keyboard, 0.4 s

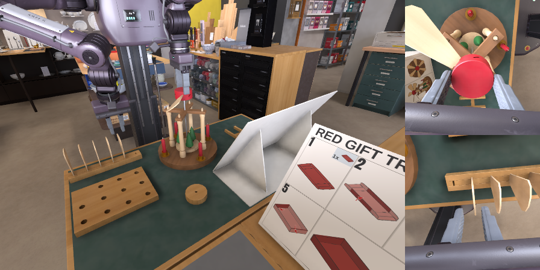R -326 336 638, -9 98 15, -84 0 -54, 26. L -76 205 694, 0 100 0, -41 0 91, 63. Base. Camera 483, -1 50 87, 100 3 0

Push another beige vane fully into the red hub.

R> f40 s1 L> x10
